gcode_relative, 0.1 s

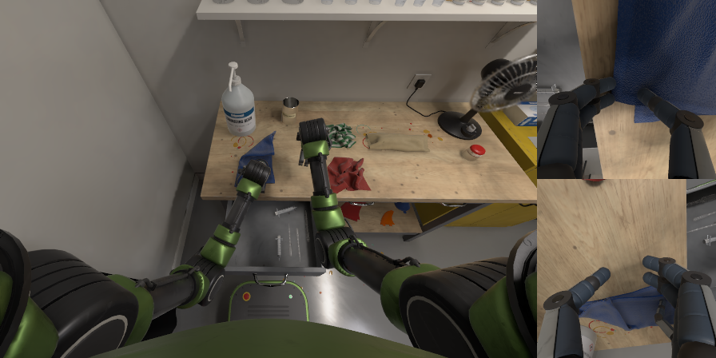R 631 -150 1020, 3 0 -100, -98 21 -3, 41, tips 0 -29 145, 12 28 146, -12 28 146. L 558 33 920, 7 -1 -100, 99 -7 7, 27, tips 0 23 145, 12 -22 146, -12 -22 146. Base. Head 0 58. Camera 103 0 1697, 53 0 -85, 0 -100 0

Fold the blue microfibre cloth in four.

T2 G91 G1 X0.0 Y0.0 Z0.0 A0.0 B0.0 C0.0 S27.5
T2 M100 (middle) 0.0 0.5 1.4
